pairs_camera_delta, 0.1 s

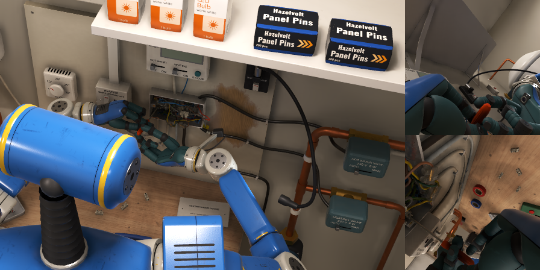R -151 -6 1701, -76 -65 -9, -52 52 68, 9, tips 15 30 125, 15 65 126, 7 44 74. L -139 -25 1716, 88 36 31, -47 55 70, 0, tips 15 -36 125, 17 -51 125, 6 -44 67. Camera 1515, 6 -70 -71

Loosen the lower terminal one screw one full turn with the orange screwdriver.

R: position x=+0 y=-2 z=+1 rotation rx=+0.0 ry=+0.1 rz=+0.0 grip=-7 thumb thumb_x=+0 thumb_y=+6 thumb_z=+0 index index_x=+1 index_y=-6 index_z=+0 middle middle_x=+0 middle_y=+0 middle_z=+0 | L: position x=+0 y=+0 z=+0 rotation rx=+0.0 ry=+0.1 rz=+0.0 thumb thumb_x=+1 thumb_y=-9 thumb_z=-2 index index_x=+1 index_y=+5 index_z=-2 middle middle_x=+0 middle_y=+0 middle_z=+0
